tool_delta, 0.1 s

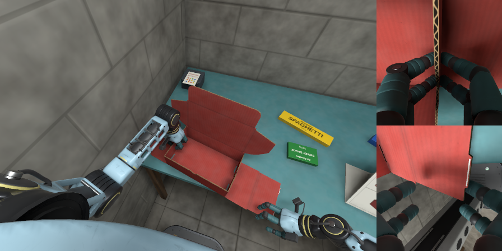R 275 704 91, -59 77 24, 64 63 -44, 57, tips 19 -36 119, 19 37 119, -19 36 119, -19 -37 119. L -52 668 389, 9 99 7, -87 5 50, 0, tips 18 6 130, 19 -6 129, -19 -7 129, -19 6 128. Base. Head 17 54. Camera 1512, 0 80 59, 100 0 0

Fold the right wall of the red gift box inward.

R494486496498487490500i500500500m500500500r500500500 L502501508500501500500t500478487i501530480m501528481r501473482 B500500500
